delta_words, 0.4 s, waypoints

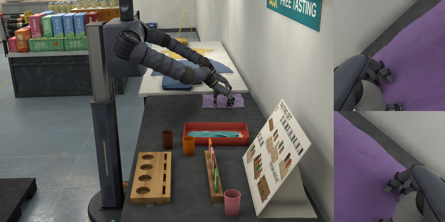R 294 770 2169, 1 100 2, 100 -1 -3, 59, tips 15 6 125, 21 70 126, 4 90 125, -12 67 122, -28 90 109. L 309 770 2364, 0 100 -2, -99 1 13, 49, tips 15 -15 124, 21 -70 125, 4 -89 125, -12 -59 122, -28 -90 109. Base. Camera 785, -1 35 94, 100 4 0

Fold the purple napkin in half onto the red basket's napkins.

R down 3 tipaway 0 close 19t501513500i500492499m500495500r500506499l500500500 L right 1 down 3 away 1 tipaway 0 close 15t500494500m500501500r500508500l500500500 B500500500
